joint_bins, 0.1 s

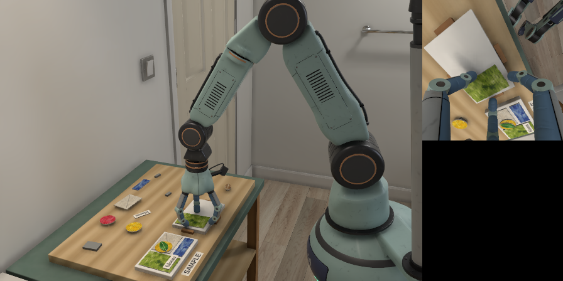R joints 17 14 127 7 29 -113, 340 -109 54, 2 0 -100, -1 100 0, 63, tips 0 -41 147, 34 19 147, -34 20 147. Torso joints 214. Base. Camera 390 850 683, -9 -92 -39, -99 11 -3

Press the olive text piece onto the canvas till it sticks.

128 125 131 127 123 129 128 128 128 128 128 128 128 128 128 128 128 128 128 128
